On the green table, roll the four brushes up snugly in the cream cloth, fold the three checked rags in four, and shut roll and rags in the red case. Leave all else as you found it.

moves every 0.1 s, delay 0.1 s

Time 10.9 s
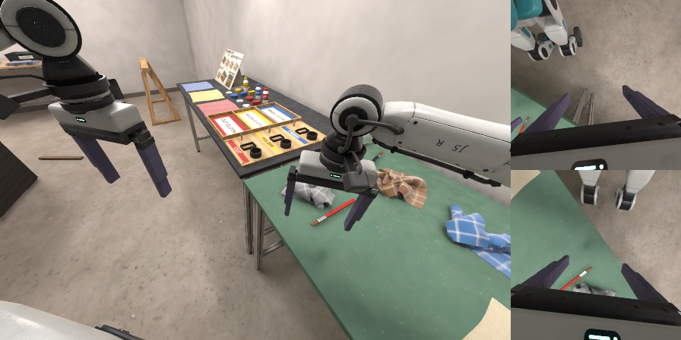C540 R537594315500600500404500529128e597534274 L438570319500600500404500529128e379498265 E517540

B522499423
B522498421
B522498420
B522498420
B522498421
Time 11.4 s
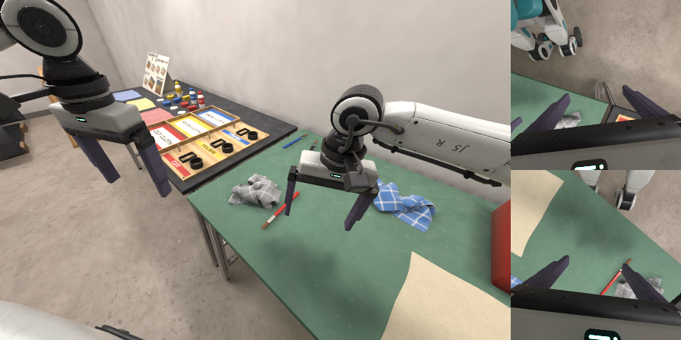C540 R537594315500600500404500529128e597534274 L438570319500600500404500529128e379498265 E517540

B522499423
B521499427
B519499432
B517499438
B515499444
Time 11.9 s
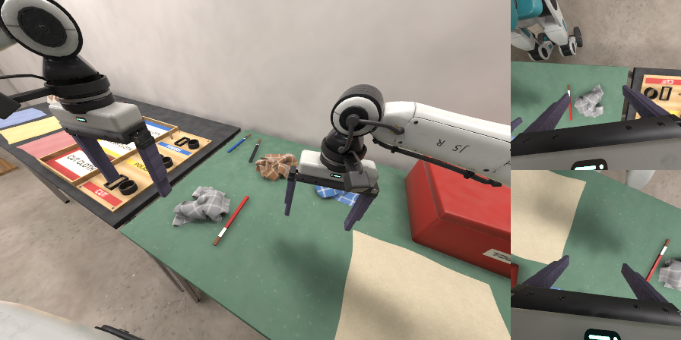C540 R537594315500600500404500529128e597534274 L438570319500600500404500529128e380498266 E517540

B514499450
B512499458
R499500500 B509500467
L499500499 B507500476
B504500485
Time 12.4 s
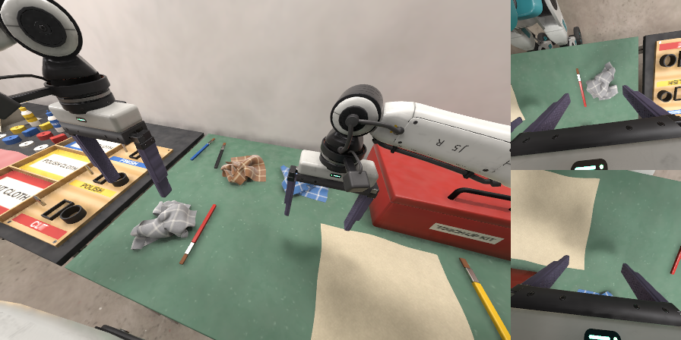C540 R537594315500600500404500529128e598534273 L438570319500600500404500529128e380498268 E517540

L499500499
hold
R499499500
hold
hold
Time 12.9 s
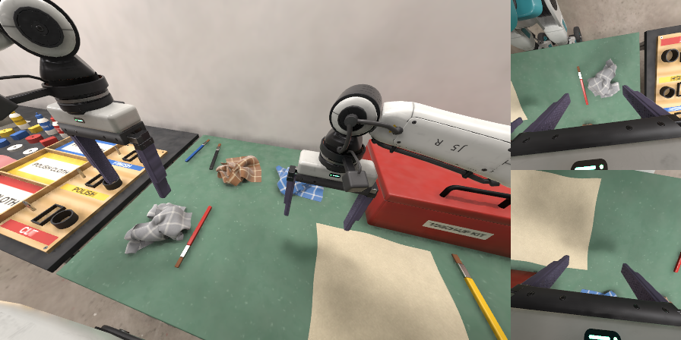C540 R537594315500600500404500529128e599534273 L437570318500600500404500529128e381499269 E517540

hold
E498502
E487516
E469538
E455556
E457554
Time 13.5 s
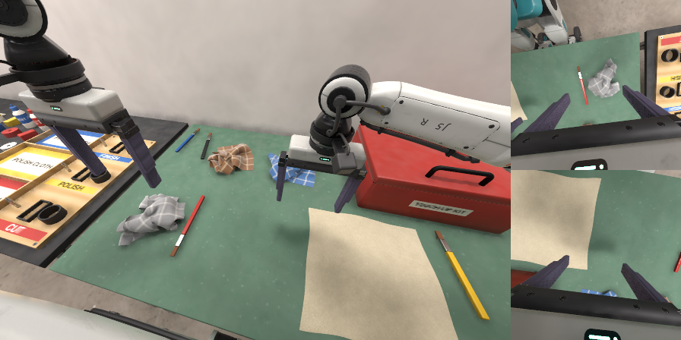C545 R530592318500600500402500522128e595532281 L431568314500600500402500522128e378497261 E513545

hold
hold
hold
hold
hold
hold
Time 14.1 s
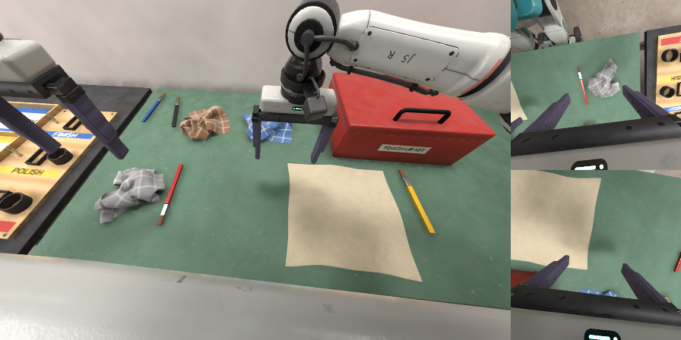C554 R519589323500600500400500510128e588529294 L421565307500600500400500510128e375494248 E506554

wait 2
R499500499500500501500
R497500497499501503500
R495501494497502505500e505500498
R492500491496503506500e507498497
R489499489495504508500e509498496
R487498486493505511500e511500495
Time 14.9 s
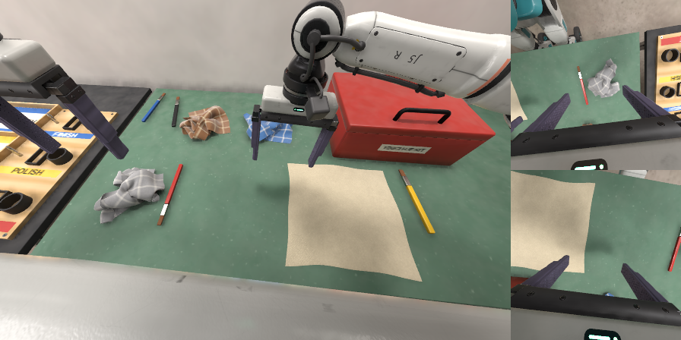C554 R517589321493600496401494513128e590529293 L421565307500600500400500510128e375494247 E506554

R485496484492507513500e515500493
R482493483491509515500e516498492
R480489482489510517500e517499491
R478484482487512518500e519498489
R477478483486515520500e521499487
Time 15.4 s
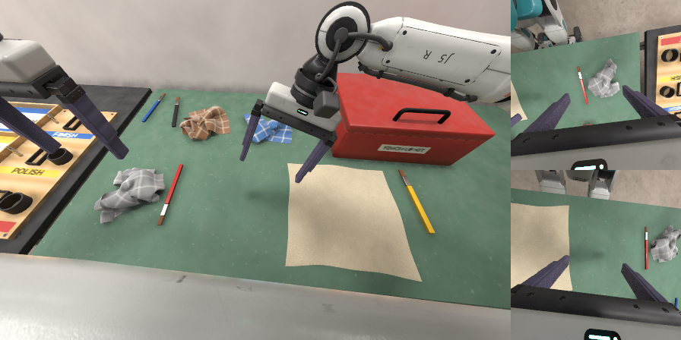C554 R508586312467593484408473529128e598529290 L421565307500600500400500510128e375494248 E506554

R477471485485517521500e523500485
R478465489483519522500e523501484
R479460495480521523500e524501482
R483455503478524524500e523502481
R489450512477527525500e524502478
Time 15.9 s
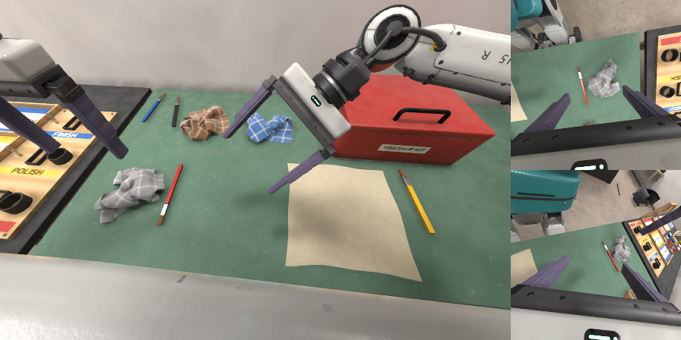C554 R496569305428565478441457568128e609528282 L421565307500600500400500510128e375494248 E506554

R496448521475529525500e524501476
R506449531473530525500e524502474
R517452541472532525500e522502473
R529459549470534525500e523504470
R542470553467536524500e520503469
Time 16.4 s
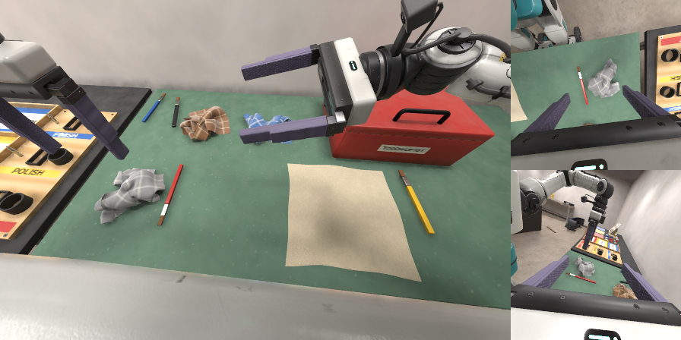C554 R495545317403524503499482598128e622528268 L421565307500600500400500510128e375494248 E506554

R555483554466537524500e519503467
R566497552464537524500
R575513547462537523500
R581527538461538524500e513504467
R583538525460539524500e511508469
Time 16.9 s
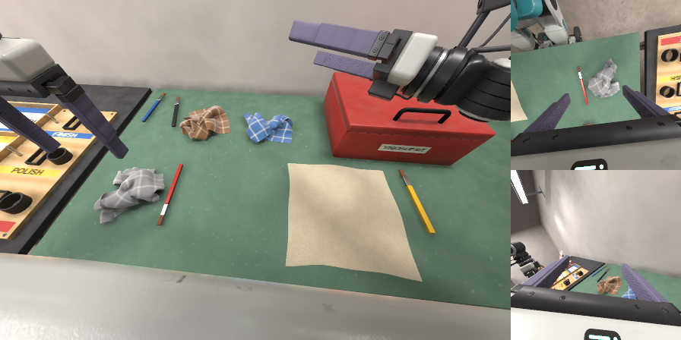C554 R528536347425506566555561557128e632528250 L421565307500600500400500510128e375494248 E506554

R581547512459538525500e509505471
R576549500461537526500
R569546490463537526500
R560541482464537527500
R551533476467538527500
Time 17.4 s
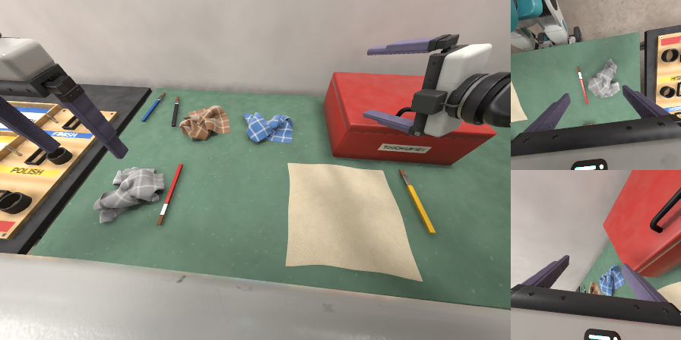C554 R571559352473543586521590462128e636531235 L421564307500600500400500510128e375494247 E506554

R543524472471539526500
R534516469474539524500
R527510468476537522500
R520504467478535520500
R515499467480533517500
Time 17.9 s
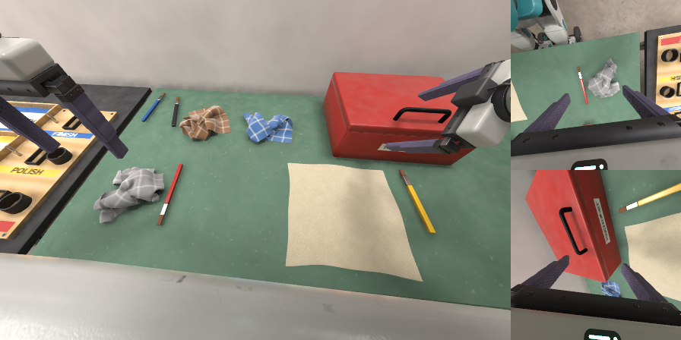C554 R593572336498579562443550435128e637530233 L421564307500600500400500510128e375494247 E506554

R511495467482531514500
R507492468484529512500
R505491468485526510500
R504489469485524507500
R502488471486521506500
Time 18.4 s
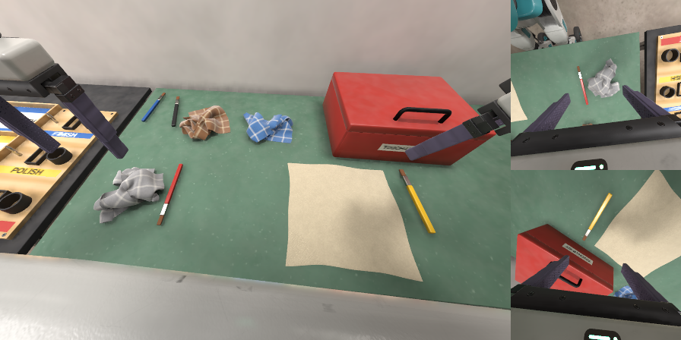C554 R599570316501595532405512470128e637527234 L421564307500600500400500510128e375494247 E506554

R501488474488519505500
R501488476489517503500
R501489479491514502500
R501490482492511502500
R501491484493509501500
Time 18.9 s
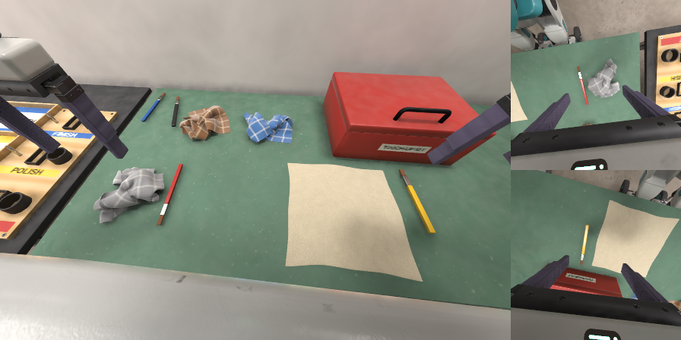C554 R599565303501599511400501501128e636525236 L421564307500600500400500510128e375494247 E506554

R501493487494507500500
R500495491496505500500
R500496494497503501500
hold
R500500500500501500500
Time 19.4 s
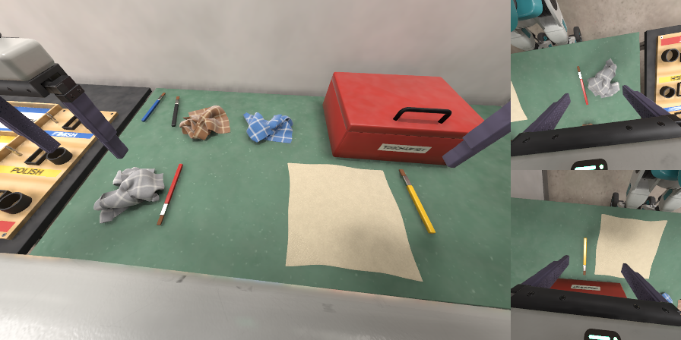C554 R600561295500600500401500516128e636524236 L421564307500600500400500510128e375494247 E506554

R500500500
hold
hold
hold
L499500501
L498500501501500499500
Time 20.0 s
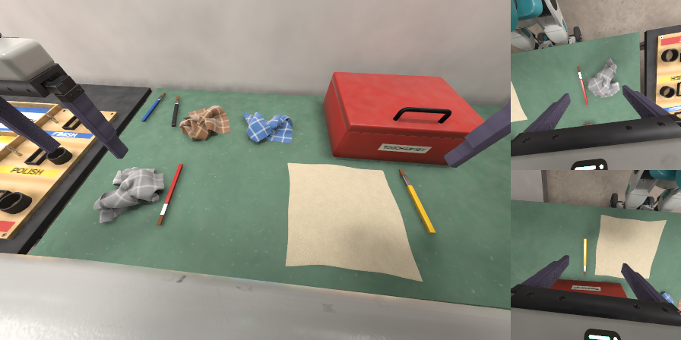C554 R600560295500600500401500517128e636524236 L421564307500600500400500510128e375494247 E506554

L496501502502500497500
L494502503502501496500
L493502505502501496500
L493503506503502496500
L493505507504502495500e489520493
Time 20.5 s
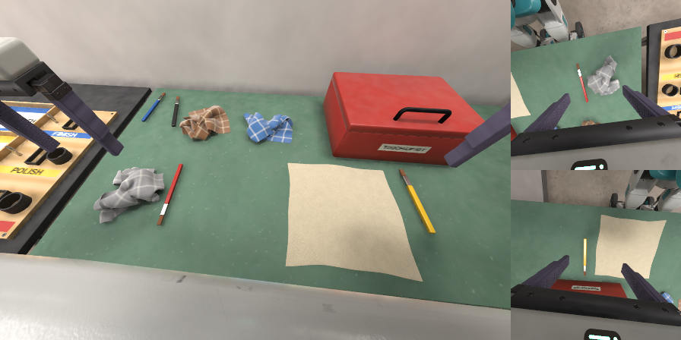C554 R600561295500600500401500517128e636524236 L418565309506600504401506511128e372500245 E506554

L494506508504503494500e488524493
L496507509504504493500e489528496
L498509510505504492500e489536497
L501511511505505491500e490540499
L506513513505507491500
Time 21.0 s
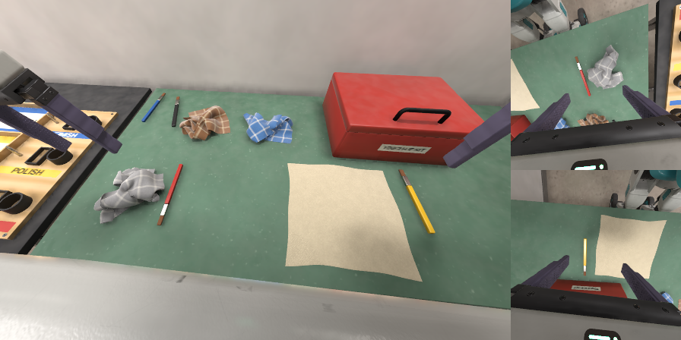C554 R600561295500600500401500517128e636524236 L416569314521597512404518519128e365516242 E506554

L512514515506509491500e496541510
L518515516506510491500e499547514
L526515518506512491500e504546521
L534513520507514491500e509543526
L542510521507515491500e514541531
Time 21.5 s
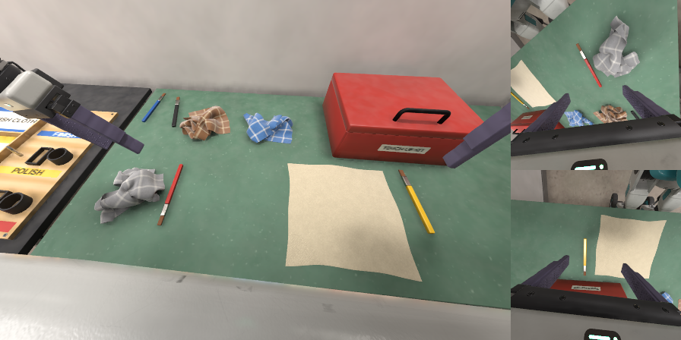C554 R600561295500600500401500517128e636524236 L426577323540590515414532540128e364540249 E506554

L550509519507517491500e519536535
L557505518508519493500e524530540
L564501516509521494500e529524544
L569497512509522495500e533517545
L573496506507522496500e538510546
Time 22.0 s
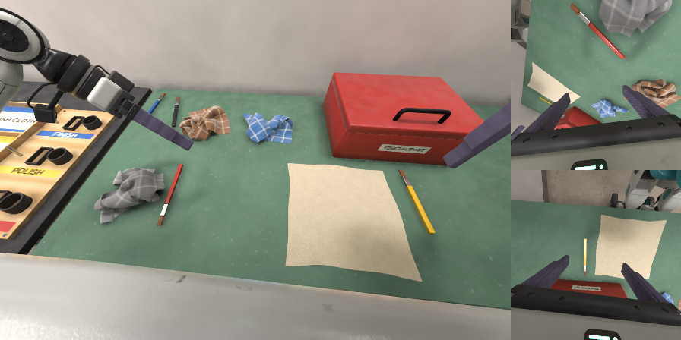C554 R600561295500600500401500517128e636524236 L457580333557582509440534572128e376558270 E506554

L576495498506522498500e542503546
L578496490504522499500e544494544
L575499483503521501500e546487541
L569502478502519504500e547482536
L561505474501518507500e547478531
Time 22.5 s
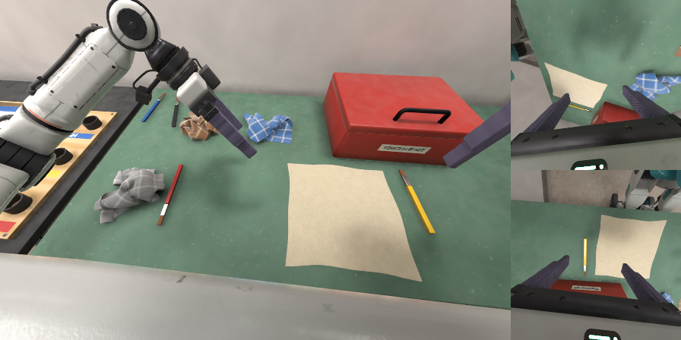C554 R600561295500600500401500517128e636524236 L498579328557582491476528593128e400558296 E506554

L552509473501516509500e546473526
L542512475502514510500e544472520
L534513478504512511500e542470515
L527515481505510511500e538471510
L520516485506509512500e537470507
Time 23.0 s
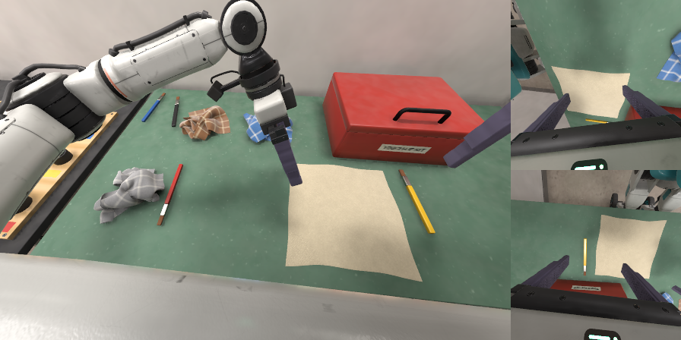C554 R600561295500600500401500517128e636524236 L523585315535592481498520598128e426543309 E506554

Re500500500 L514515490506508512500e535470502
L510514495507506511500e531474500
L506512498508505510500e527476498
L503511500507504510500e526481497
L502508502507503508500e522481496
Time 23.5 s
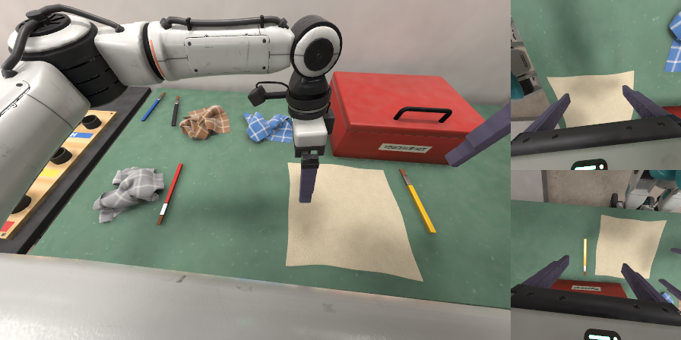C554 R600560295500600500401500517128e636524236 L529592311512599490508509599128e444527311 E506554

R500501500 L500507503506503507500e517485496
L499505504505502506500e514488496
L499503504504501504500e510491497
L500503502502501502500e506495498
L500501501501500501500
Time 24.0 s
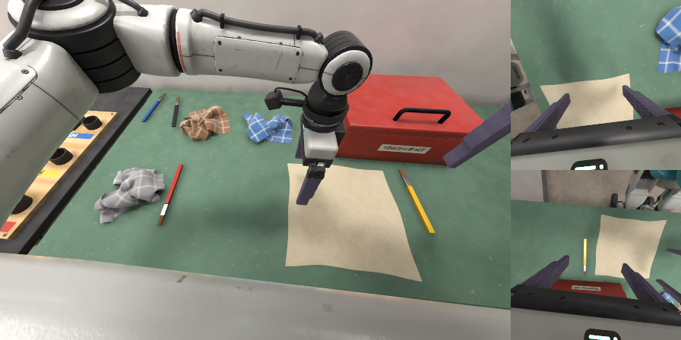C554 R600561295500600500401500517128e636524236 L529596313501600499511501599128e454520309 E506554

L500500500
hold
hold
L501511494
L502521488
L502525486
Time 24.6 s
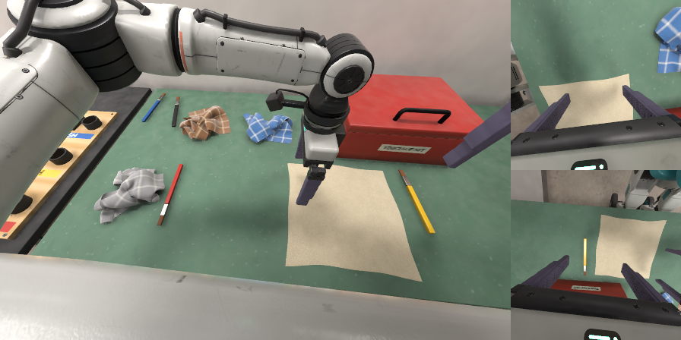C554 R600561295500600500401500517128e636524236 L529598312500600500511500599128e455520308 E506554

L502525486500501500500
L502525486
L502523488
L501514492
hold
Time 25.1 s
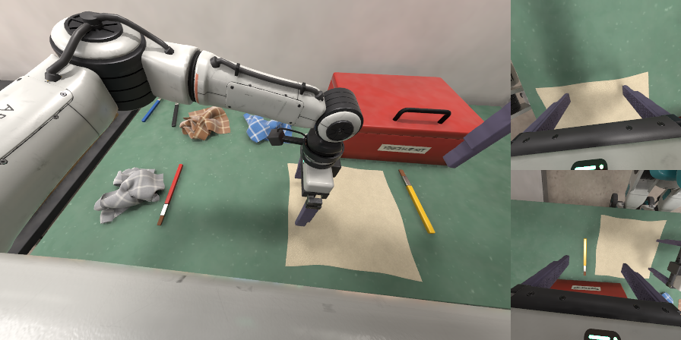C554 R600561295500600500401500517128e636524236 L530611305500600500512500599128e457527309 E506554

L500500500
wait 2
L500501500
L500503500
L500504500
L500503500
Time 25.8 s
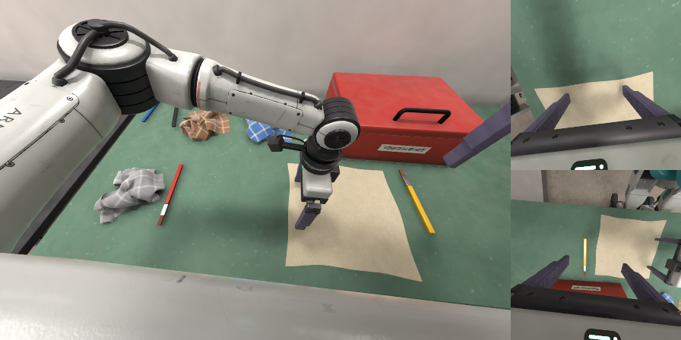C554 R600561295500600500401500517128e636524236 L530613304500600500512500599128e457528309 E506554

L500503500
L500503500e504497499
L501504500e504497499
L500503501e501501500
L500503500
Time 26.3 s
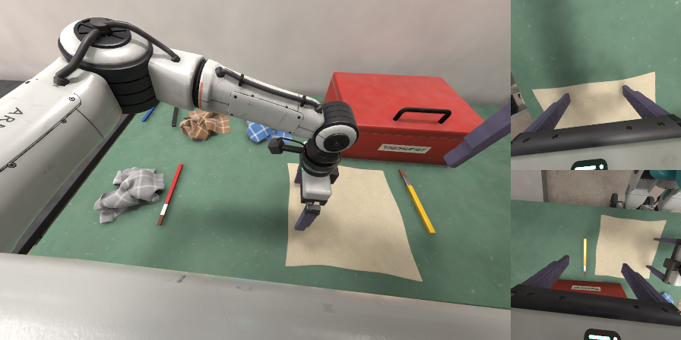C554 R600561295500600500401500517128e636524236 L531615304500600500512500599128e458528309 E506554

L500503500
L500504500
L500504500
L500503500
L500503500
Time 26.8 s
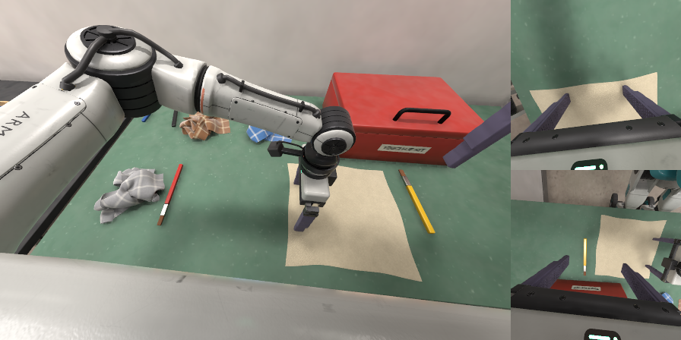C554 R600561295500600500401500517128e636524236 L531617304500600500512500599128e458530309 E506554

L500504500
L500500500
hold
L500500500500500500500
hold
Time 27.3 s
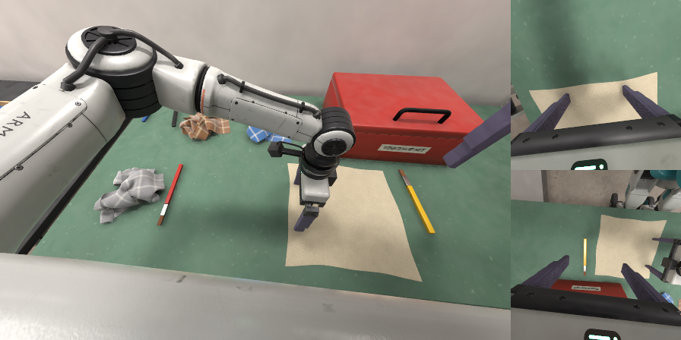C554 R600561295500600500401500517128e636524236 L531617304500600500512500599128e458530309 E506554

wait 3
L500501500
hold
L500502500
L498502500
L493502502
L486502504
L480502506
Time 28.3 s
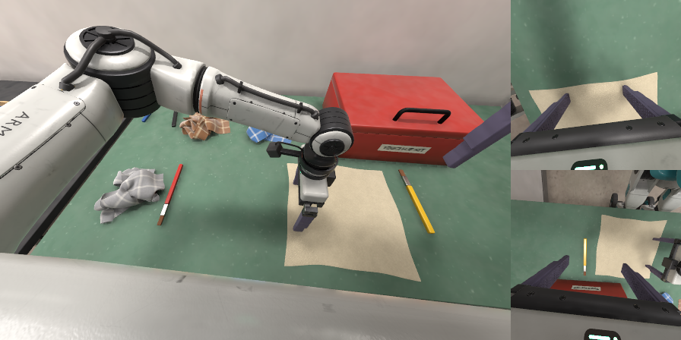C554 R600561295500600500401500517128e636524236 L529617304500600500512500599128e457530309 E506554

L476502507
L474502508
L474502508
L474502508
L474502508
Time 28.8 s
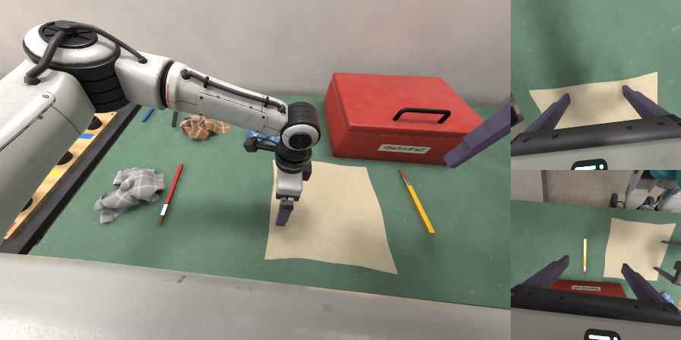C554 R600561295500600500401500517128e636524236 L518617308501600500512500599128e445529311 E506554

L474502508
L474502507
L474502507
L474502507
L474502508
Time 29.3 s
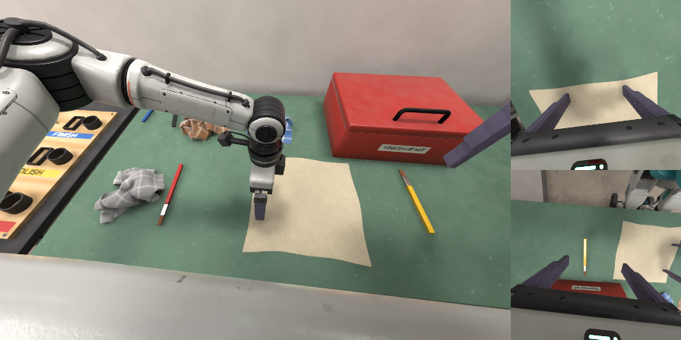C554 R600561295500600500401500517128e636524236 L506617312501600500512500599128e432528310 E506554

L474502508
L474502507
L474502507
L474502507
L476502507
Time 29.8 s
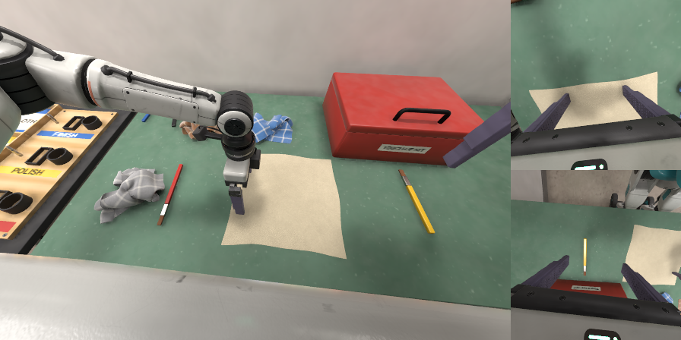C554 R600561295500600500401500517128e636524236 L491617316501600500512500599128e419528308 E506554

L480502506
L485502504
L491502502
hold
hold
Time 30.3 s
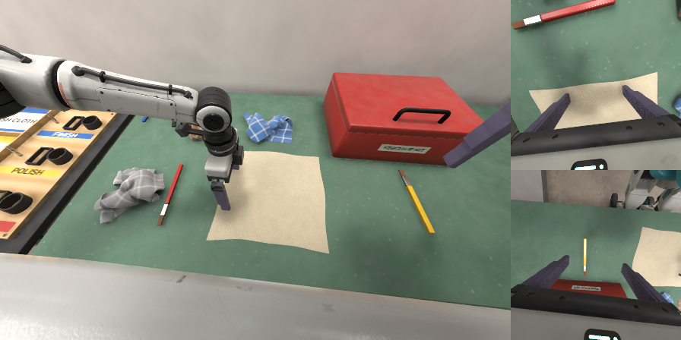C554 R600561295500600500401500517128e636524236 L482617319500600500512500599128e411528305 E506554

R502507503500499500492 L499494500
R505514506500499500485 L499486500
R506516506500499500500 L499482500
R506515506500499500477 L496483499500498500492
R506515506500499500500 L492486499500492500500
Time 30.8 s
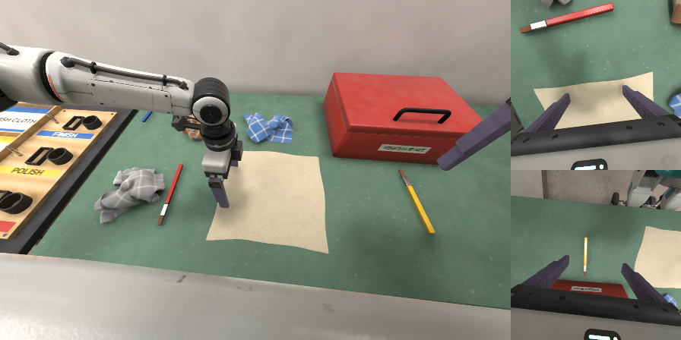C554 R602566297500600500401500515124e636526236 L482612319500600500512500599128e410526304 E506554

R506516506500499500493 L489489500500485500484
R506516506500498500500 L486492499500482501500e490493494
R505516507501498500492 L485494498500482501487e488493493
R506516507 L484494498500482500500e487496492
R506516506500499499493 L484494498499482500492e484498491
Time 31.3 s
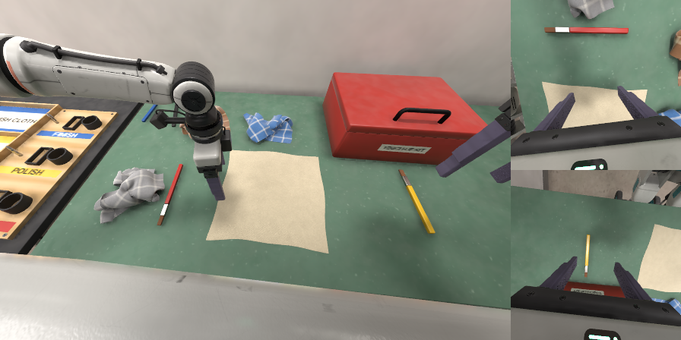C554 R605574300500600500401500512090e636528235 L475606318500600501486499599105e404522301 E506554

R506516506 L484494499499482500500e486497491
R505515507500499500492 L484494499500482500492e485497490
R505515506 L483494498500482500500e487497490
R506515506500498500493 L483494498500482500493
R506516506 L484495498500482501500
